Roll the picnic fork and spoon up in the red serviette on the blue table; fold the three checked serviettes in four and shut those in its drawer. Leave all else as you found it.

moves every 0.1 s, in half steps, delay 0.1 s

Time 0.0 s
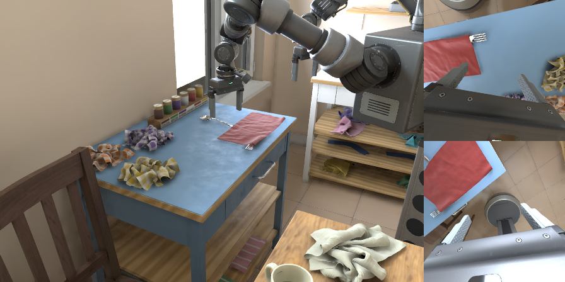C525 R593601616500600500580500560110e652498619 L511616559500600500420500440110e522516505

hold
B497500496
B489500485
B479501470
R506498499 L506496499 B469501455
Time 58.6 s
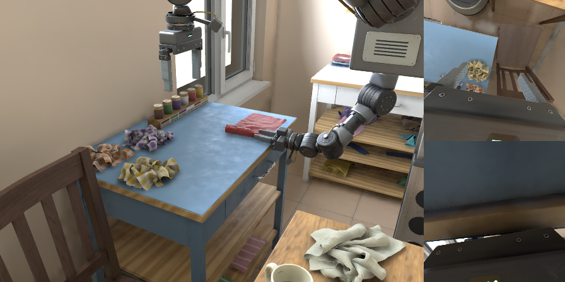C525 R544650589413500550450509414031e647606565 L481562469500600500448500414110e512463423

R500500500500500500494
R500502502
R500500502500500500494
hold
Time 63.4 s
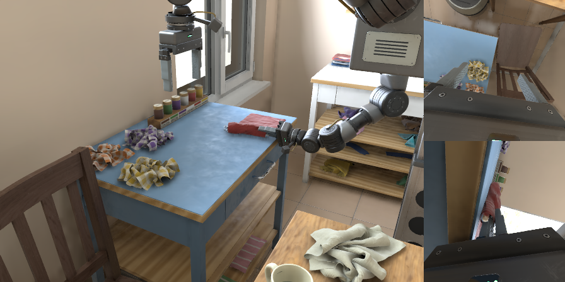C525 R547647593415501552474413458006e656606560 L481562469500600500448500414110e512463423

R503498504469500519500
R503498504471500519500
R503500504471500521500
R505500505469500521500
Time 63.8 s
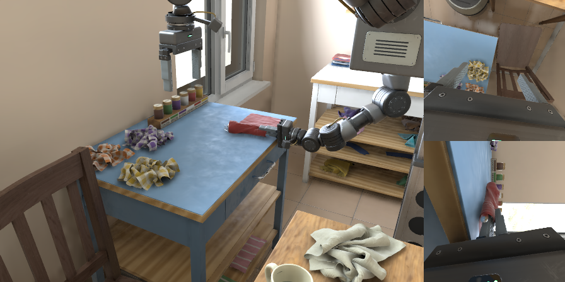C525 R548647594415501552489402483006e657606559 L481562469500600500448500414110e512463423

R505500503469500519500
R503500504469500519500
R503498504469500519500
R503498506471500519500
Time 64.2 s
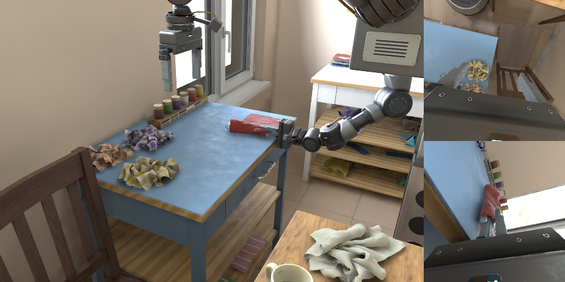C525 R548647595415501552503400507006e658606557 L481562469500600500448500414110e512463423

R503500506469500519500
R503500506469500519500
R503500504469500519490
R503500504471500519500
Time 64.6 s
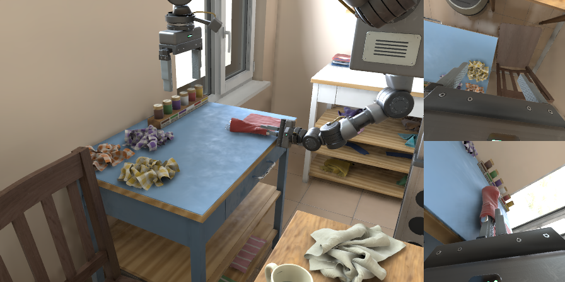C525 R549647596415501552515405527006e659606555 L481562469500600500448500414110e512463423

R505498503471502519500
R503498504469500519500
R503500506469500521500
R503500506469500521500
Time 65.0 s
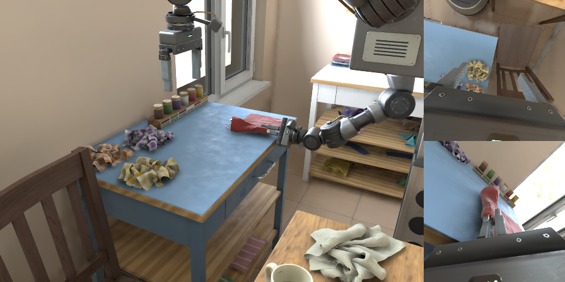C525 R549647597414501552530419550005e659606553 L481562469500600500448500414110e512463423

R505500503469500519500
R505498503469500519500
R503498504472500518500
R500500502483500511500
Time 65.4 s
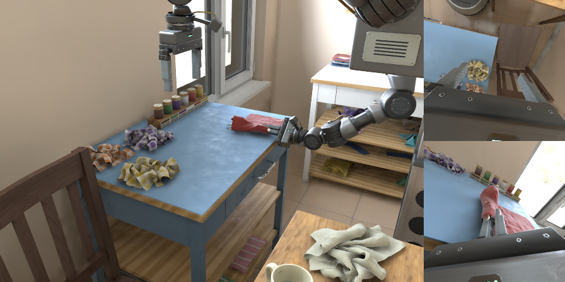C525 R550647598414500552540438567005e660605552 L481562469500600500448500414110e512463423

R500500502
hold
hold
hold
R500500500487500510500
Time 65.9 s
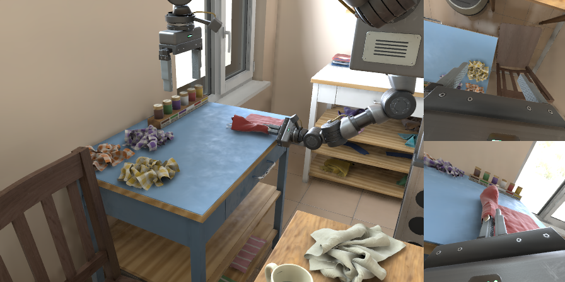C525 R550647598414501552542442570005e660605551 L481562469500600500448500414110e512463423

R502500502472500518500
R503500504469500521500
R502498502469500519500
R503498504471498519500
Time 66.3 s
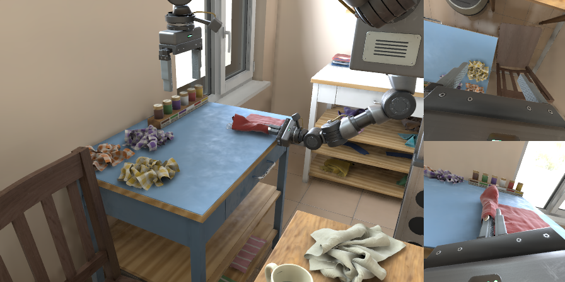C525 R550647598414500552546455576005e659605550 L481562469500600500448500414110e512463423

R502500502471498519500
R503500504469498519500
R502498502469498519500
R503498504471498519500
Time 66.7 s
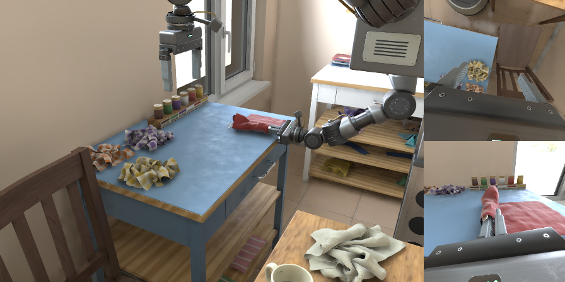C525 R551647599414500551550484585005e659605549 L481562469500600500448500414110e512463423

R502500502471498519500
R503500504470498517500
R503500504468498517500
R500498502469498519500
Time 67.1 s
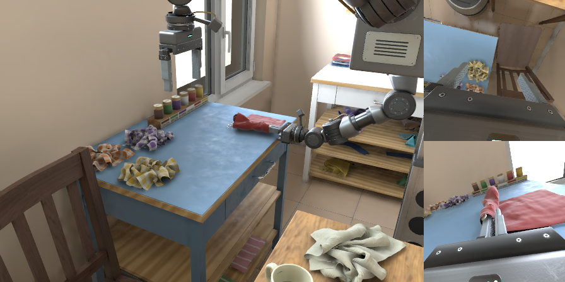C525 R551647600413500550549510586005e659605548 L481562469500600500448500414110e512463423

R500498502471498519500
R503498504470498517500
R503500504468498517500
R502500502468498517500
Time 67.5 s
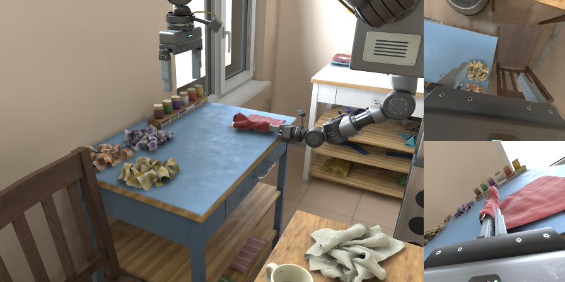C525 R551647600413500549545536581005e659604547 L481562469500600500448500414110e512463423

R502500502470498517500
R503500504470500517500
R501498504469498519500
R500498502469498519500
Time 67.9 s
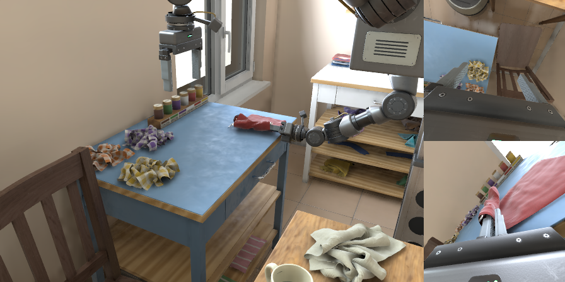C525 R552647601412500548539560570005e658604545 L481562469500600500448500414110e512463423

R502500502470498517500e503500504
R502500502470498517500
R503498504468498517500
R503498504468498517500
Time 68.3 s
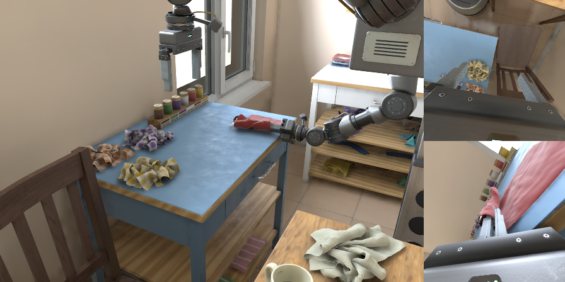C525 R552647601411500546528579555005e658604546 L481562469500600500448500414110e512463423

R503500504472500514500
R502500502483500509500
hold
hold
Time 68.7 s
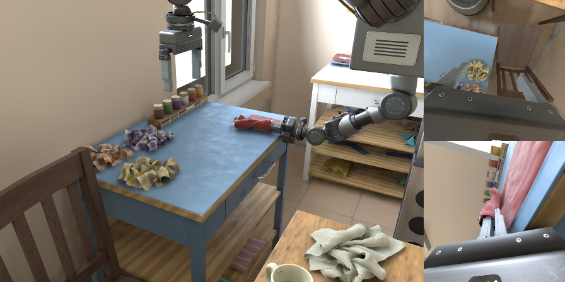C525 R552647602411500546520590538005e657604545 L481562469500600500448500414110e512463423

R500498500500500502500
hold
hold
R500500502487500506500e507502507
